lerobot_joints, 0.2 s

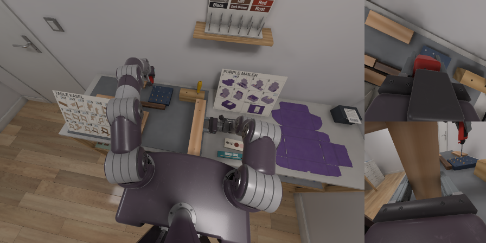R joints 8 86 45 31 -98 -92 -163, 430 -19 120, 0 100 -2, 100 0 0, 70. L joints 15 70 11 45 0 21 -1, 705 362 206, 50 14 -85, 25 -97 0, 46. Torso joints 870. Base. Head 10 62. Camera 8 12 926, 46 8 -88, 17 -99 0
{"right_j1.pos": 8.4, "right_j2.pos": 86.3, "right_j3.pos": 44.9, "right_j4.pos": 31.1, "right_j5.pos": -98.0, "right_j6.pos": -91.6, "right_j7.pos": -162.5, "right_grip.pos": 74, "left_j1.pos": 15.0, "left_j2.pos": 70.4, "left_j3.pos": 11.5, "left_j4.pos": 45.4, "left_j5.pos": 0.1, "left_j6.pos": 21.2, "left_j7.pos": -0.6, "left_grip.pos": 49, "t1.pos": 869.7, "forward.pos": 0.0, "left.pos": 0.0, "turn_left.pos": 0.0, "pan.pos": 9.6, "tilt.pos": 62.1}

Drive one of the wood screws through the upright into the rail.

{"right_j1.pos": 8.3, "right_j2.pos": 86.3, "right_j3.pos": 44.8, "right_j4.pos": 31.1, "right_j5.pos": -98.0, "right_j6.pos": -91.8, "right_j7.pos": -162.2, "right_grip.pos": 63, "left_j1.pos": 15.0, "left_j2.pos": 70.3, "left_j3.pos": 11.5, "left_j4.pos": 45.4, "left_j5.pos": 0.0, "left_j6.pos": 21.2, "left_j7.pos": -0.6, "left_grip.pos": 38, "t1.pos": 869.9, "forward.pos": -0.1, "left.pos": 0.0, "turn_left.pos": 0.0, "pan.pos": 9.7, "tilt.pos": 62.0}
